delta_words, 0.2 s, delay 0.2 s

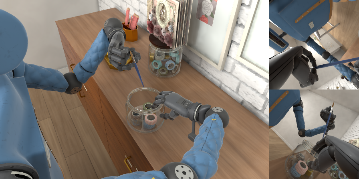R 72 624 596, -49 77 41, -59 -64 50, 21, tips 17 25 123, 25 64 125, 6 61 125, -15 71 121. L -11 418 609, 77 7 -64, 64 1 77, 0, tips 17 -34 107, 24 -51 109, 6 -45 65, -13 -42 58. Camera 1514, -2 65 76, 100 3 0

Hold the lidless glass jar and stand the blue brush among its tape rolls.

R right 0 tipaway 0 close 15t501509498i500495499m500497499r500499500 L left 3 down 38 near 21 tipnear 2 cw 1t501496498i500503498m500500500r500500500
